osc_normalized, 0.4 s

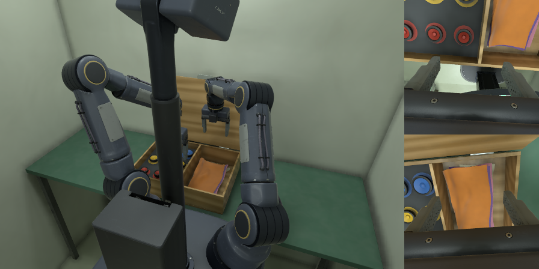R 541 69 226, 10 0 -100, 0 -100 0, 90. L 343 182 210, 0 -1 -100, 1 -100 1, 90. Base. Camera -418 -210 846, 79 28 -54, 34 -94 0

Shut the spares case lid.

[0.096, 0.143, 0.422, 0.016, -0.357, 0.001, -0.64, -0.059, 0.548, 0.052, 0.000, 0.000, 0.000, -0.63, 0.000, 0.000, 0.000]
